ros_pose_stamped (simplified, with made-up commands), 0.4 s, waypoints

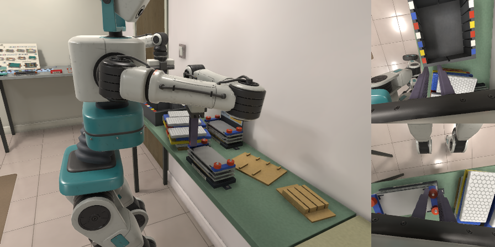R 321 -73 87, 0 1 -100, 18 98 1, 23. L 300 336 177, 0 0 -100, 99 11 0, 23. Base. Camera 2 -863 500, 32 87 -37, 94 -33 2
right_pose: {position: {x: 0.3206, y: -0.0727, z: 0.0867}, orientation: {x: 0.089, y: 0.996, z: 0.004, w: 0.000}}
right_gripper: {position: 0.0234}
left_pose: {position: {x: 0.2996, y: 0.3356, z: 0.1766}, orientation: {x: 0.666, y: 0.746, z: 0.000, w: 0.000}}
left_gripper: {position: 0.0233}
base: {forward: 0.0000, left: 0.0000, turn_left: 0.000}

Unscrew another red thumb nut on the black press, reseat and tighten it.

right_pose: {position: {x: 0.3205, y: -0.0728, z: 0.0867}, orientation: {x: 0.538, y: 0.843, z: 0.003, w: 0.002}}
right_gripper: {position: 0.0176}
left_pose: {position: {x: 0.2996, y: 0.3356, z: 0.1765}, orientation: {x: 0.666, y: 0.746, z: 0.001, w: 0.000}}
